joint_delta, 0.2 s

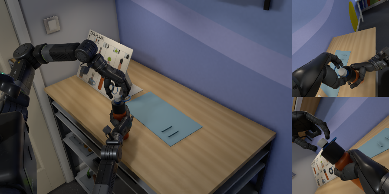R joints 36 -12 -60 79 -162 8 -90, 414 334 116, -17 99 2, 98 16 13, 25, tips 25 39 122, 20 100 125, 3 59 122, -15 65 123, -31 111 98. L joints 141 74 -119 117 98 -66 18, 427 298 226, -2 0 -100, -91 42 2, 36, tips 15 -21 124, 24 -72 125, 6 -72 125, -10 -41 64, -22 -40 57. Torso joints 264. Base. Camera 277 -698 900, 22 79 -57, 95 -31 -6

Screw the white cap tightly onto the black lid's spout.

R500500500501500502500485t498530487i501496501m501492497r501492498l500500500 L514461495563353416858500t500500500i500500500m500500500r500500501l500500500 B500500500
